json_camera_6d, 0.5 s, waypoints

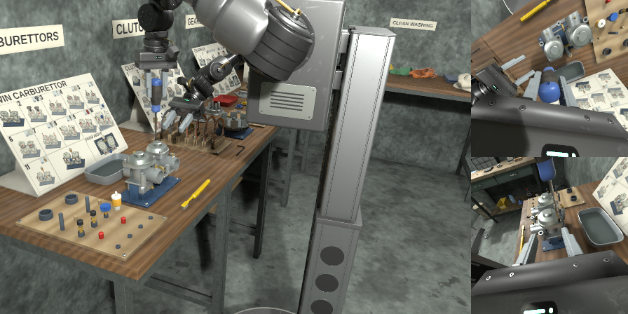R -198 -98 1250, -36 70 -61, -93 -20 32, 48. L -232 -189 1138, -8 91 41, -87 14 -48, 33. Base. Camera 1428, 6 -92 -40
{"right": {"position": [-0.198, -0.098, 1.250], "rotation": [-0.101, -0.681, -0.725, -0.928, -0.199, 0.315], "gripper": 0.048}, "left": {"position": [-0.232, -0.189, 1.138], "rotation": [0.490, 0.395, -0.777, -0.868, 0.141, -0.476], "gripper": 0.033}, "base": [0.000, 0.000, 0.000]}

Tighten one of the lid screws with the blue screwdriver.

{"right": {"position": [-0.199, -0.098, 1.251], "rotation": [-0.102, -0.682, -0.725, -0.928, -0.197, 0.316], "gripper": 0.048}, "left": {"position": [-0.241, -0.180, 1.141], "rotation": [-0.627, 0.272, -0.730, -0.777, -0.290, 0.559], "gripper": 0.000}, "base": [0.000, 0.000, 0.000]}
